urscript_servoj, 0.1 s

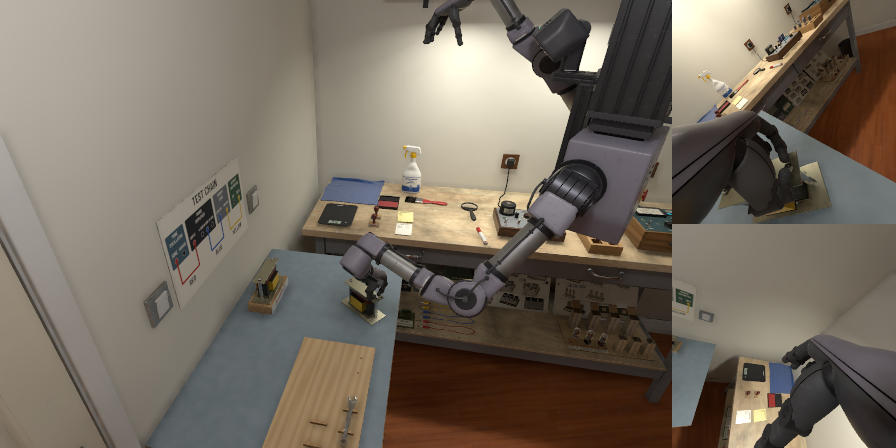R joints 137 -21 7 4 -106 21, 555 -37 1727, 0 0 -100, 100 0 0, 96, tips 15 -12 123, 26 105 124, 5 106 125, -16 106 122, -40 102 103. L joints 18 34 85 71 -99 -79, 465 395 992, 0 0 -100, -12 99 0, 1, tips 15 -34 109, 22 -55 110, 5 -45 63, -12 -43 55, -28 -40 51. Torso joints 773. Base. Camera -133 1225 1857, 59 -63 -50, -74 -67 -2
servoj([2.3898, -0.3580, 0.1163, 0.0631, -1.8490, 0.3707]) # right
rq_move(0) # right
set_thumb([0.015, -0.012, 0.123]) # right
set_index([0.026, 0.105, 0.124]) # right
set_middle([0.005, 0.106, 0.125]) # right
set_ring([-0.016, 0.106, 0.122]) # right
set_little([-0.040, 0.102, 0.103]) # right
servoj([0.3134, 0.6004, 1.4813, 1.2370, -1.7211, -1.3720]) # left
rq_move(253) # left
set_thumb([0.015, -0.034, 0.109]) # left
set_index([0.022, -0.055, 0.110]) # left
set_middle([0.005, -0.045, 0.063]) # left
set_ring([-0.012, -0.043, 0.055]) # left
set_little([-0.028, -0.040, 0.051]) # left
set_torso([0.773])
set_base([0.000, 0.000, 0.0000])

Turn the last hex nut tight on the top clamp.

servoj([2.3932, -0.3581, 0.1094, 0.0641, -1.8458, 0.3705]) # right
servoj([0.1670, 0.6673, 1.6363, 1.2269, -1.4601, -1.0318]) # left
rq_move(248) # left
set_thumb([0.015, -0.032, 0.109]) # left
set_index([0.022, -0.057, 0.110]) # left
set_middle([0.005, -0.045, 0.062]) # left
set_little([-0.027, -0.040, 0.052]) # left
set_base([0.000, 0.000, 0.0002])
